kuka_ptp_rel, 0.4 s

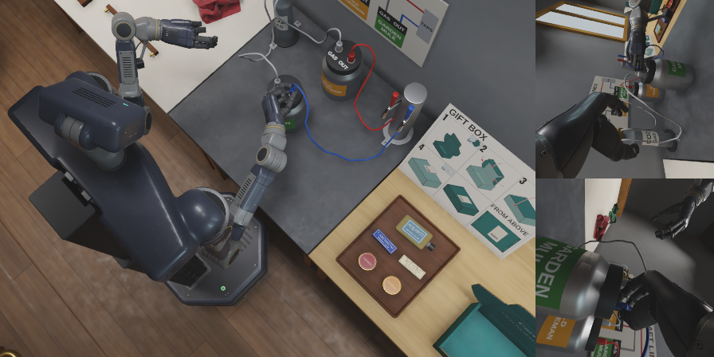R joints 0 -1 -12 110 49 -37 -117, 520 -32 221, 96 5 -29, 1 98 19, 7, tips 7 36 123, 25 56 125, -1 59 129, -10 43 56, -22 42 51. L joints 49 21 -11 119 69 -97 -84, 450 259 291, 72 -4 -70, -23 93 -29, 63, tips 15 -8 124, 24 -85 126, 6 -86 125, -10 -40 66, -21 -39 59. Torso joints 639. Base. Camera 90 -535 1556, 14 26 -96, 71 -70 -8

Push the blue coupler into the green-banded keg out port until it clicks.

R: PTP_REL {A1 -0.25, A2 0.83, A3 -0.26, A4 1.07, A5 -4.22, A6 -1.82, A7 2.72}
R: GRIP(0.0)
R: SET_thumb({thumb_x -0.5, thumb_y 0.4, thumb_z -0.2})
R: SET_middle({middle_x -0.7, middle_y 0.3, middle_z 0.0})
L: PTP_REL {A1 0.00, A2 -0.09, A3 -0.01, A4 0.04, A5 -0.03, A6 0.02, A7 -0.06}
L: GRIP(62.3)
